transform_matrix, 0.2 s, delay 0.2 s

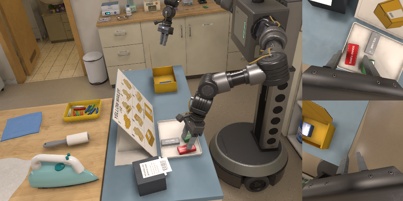R 568 -288 164, 29 20 -94, 59 -81 1, 25. L 517 597 62, 34 7 -94, 20 -98 0, 64. Base. Camera 600 1461 882, 5 -83 -56, -99 2 -11
right matrix: 0.752 0.593 0.287 0.568 0.557 -0.805 0.204 -0.288 0.352 0.007 -0.936 0.164; gripper: 0.025
left matrix: 0.920 0.200 0.338 0.517 0.189 -0.980 0.065 0.597 0.345 0.004 -0.939 0.062; gripper: 0.064
base: 0.000 0.000 0.000

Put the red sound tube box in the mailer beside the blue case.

right matrix: 0.753 0.593 0.286 0.568 0.557 -0.805 0.204 -0.288 0.351 0.006 -0.936 0.164
left matrix: 0.919 0.200 0.340 0.517 0.189 -0.980 0.065 0.597 0.346 0.004 -0.938 0.032
